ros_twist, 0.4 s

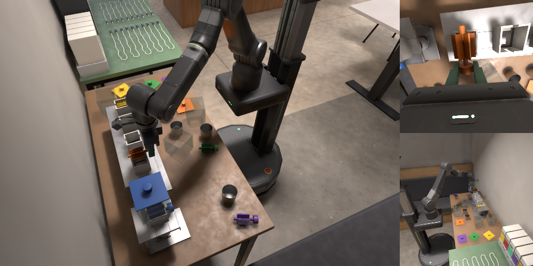R 618 300 218, 8 2 -100, -1 -100 -2, 28. Base. Camera 652 853 912, -24 -61 -76, -92 39 -1

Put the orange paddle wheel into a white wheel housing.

twist: {linear: {x: -0.001, y: -0.002, z: -0.019}, angular: {x: 0.00, y: 0.00, z: 0.00}}
gripper: {position: 0.017}
cmd_vel: {linear: {x: 0.000, y: 0.000}, angular: {z: 0.000}}
